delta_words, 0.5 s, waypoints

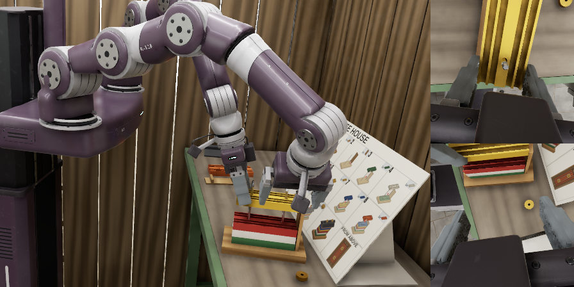R 179 353 778, 0 81 58, 100 0 1, 94. L 108 418 929, 34 94 -2, -9 1 -100, 57. Base. Camera 555, 3 31 95, 100 -9 0

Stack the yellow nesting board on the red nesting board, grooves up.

R right 0 L left 1 down 45 tipaway 0 close 10 B500500500
